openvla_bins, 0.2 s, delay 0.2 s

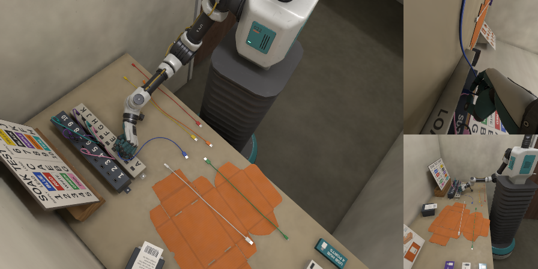R -352 82 1201, -70 72 0, 69 67 -29, 2, tips 18 34 106, 18 60 107, 6 42 72, -10 41 64, -21 39 58. Base. Camera 2041, 11 -40 -91

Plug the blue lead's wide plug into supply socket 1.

129 127 127 128 128 128 14 128 128 128 128 128 128 128 128 128 128 128 129 128 128 128 128 128 128
